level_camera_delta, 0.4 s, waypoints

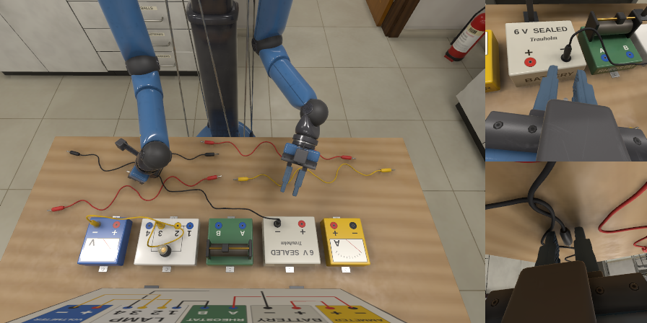R -353 757 374, -57 81 17, -28 0 -96, 23. L 133 651 270, -30 49 -82, -94 0 34, 23. Base. Camera 1577, 0 88 48, 100 0 0

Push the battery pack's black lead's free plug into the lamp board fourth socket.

R499503500500500500477 L499500499500500499500 B500500500
